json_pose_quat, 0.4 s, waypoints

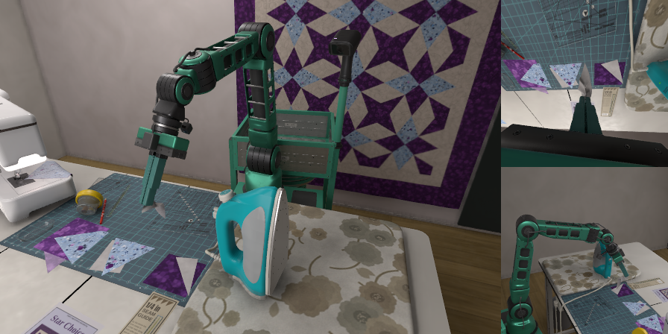R 833 -246 178, 45 -18 -88, 37 93 -1, 2. Camera 1387 133 575, -87 -19 -45, -21 98 -1
{"arm": {"position": [0.833, -0.246, 0.178], "rotation": [0.244, 0.179, 0.952, -0.049], "gripper": 0.002}}

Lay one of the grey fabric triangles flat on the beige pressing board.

{"arm": {"position": [0.778, -0.119, 0.187], "rotation": [0.242, -0.030, 0.970, 0.000], "gripper": 0.000}}
